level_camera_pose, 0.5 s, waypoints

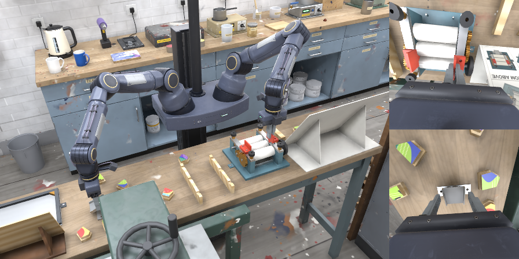R -409 908 873, 0 100 0, 34 0 -94, 68. L 288 832 1148, 0 100 -1, 92 0 39, 4. Base. Camera 964, -3 57 82, 100 5 0
R398727468500600500534500406068 L572708537500600499592500539004 B500500500

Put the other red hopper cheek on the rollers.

R398732468500600500534500406068 L572712537500600499592501539000
